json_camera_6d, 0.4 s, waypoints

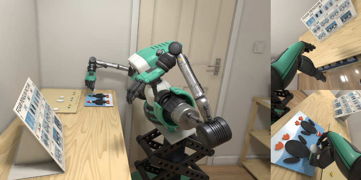R -310 4 1640, -7 95 30, 9 30 -95, 17, tips 17 25 106, 17 70 107, 7 45 62, -10 43 56, -22 42 51. L 31 35 877, -8 95 29, 95 -2 32, 96, tips 15 12 123, 21 -106 124, 4 -106 125, -13 -107 122, -28 -104 102. Base. Camera 561, 7 -95 -29
{"right": {"position": [-0.310, 0.004, 1.640], "rotation": [0.993, 0.035, 0.110, 0.094, 0.302, -0.949], "gripper": 0.017, "thumb": [0.017, 0.025, 0.106], "index": [0.017, 0.070, 0.107], "middle": [0.007, 0.045, 0.062], "ring": [-0.010, 0.043, 0.056], "little": [-0.022, 0.042, 0.051]}, "left": {"position": [0.031, 0.035, 0.877], "rotation": [-0.309, -0.301, 0.902, 0.948, -0.020, 0.318], "gripper": 0.096, "thumb": [0.015, 0.012, 0.123], "index": [0.021, -0.106, 0.124], "middle": [0.004, -0.106, 0.125], "ring": [-0.013, -0.107, 0.122], "little": [-0.028, -0.104, 0.102]}, "base": [0.000, 0.000, 0.000]}

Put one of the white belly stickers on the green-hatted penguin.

{"right": {"position": [-0.249, 0.018, 1.659], "rotation": [0.988, 0.016, 0.152, 0.141, 0.289, -0.947], "gripper": 0.003, "thumb": [0.017, 0.028, 0.105], "index": [0.017, 0.067, 0.106], "middle": [0.007, 0.045, 0.062], "ring": [-0.010, 0.043, 0.055], "little": [-0.021, 0.042, 0.051]}, "left": {"position": [0.031, 0.035, 0.877], "rotation": [-0.309, -0.301, 0.902, 0.948, -0.019, 0.318], "gripper": 0.096, "thumb": [0.015, 0.012, 0.123], "index": [0.021, -0.106, 0.124], "middle": [0.004, -0.106, 0.125], "ring": [-0.013, -0.107, 0.122], "little": [-0.028, -0.104, 0.102]}, "base": [0.000, 0.000, 0.000]}
